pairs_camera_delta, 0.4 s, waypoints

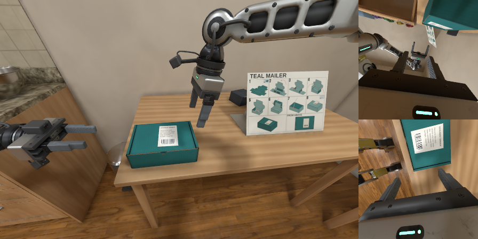R 53 -21 372, -15 81 57, -12 -59 80, 97. L -254 47 326, 99 1 16, -13 -58 80, 50. Base. Head -7 36. Camera 1200, 0 -81 -59

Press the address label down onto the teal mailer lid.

R: position x=+41 y=-18 z=-26 rotation rx=-0.7 ry=-2.1 rz=+2.4 grip=+3 | L: position x=+0 y=+0 z=+0 | base forward=+0 left=+0 turn_left=+0.0 | head pan=+0.2 tilt=+0.0
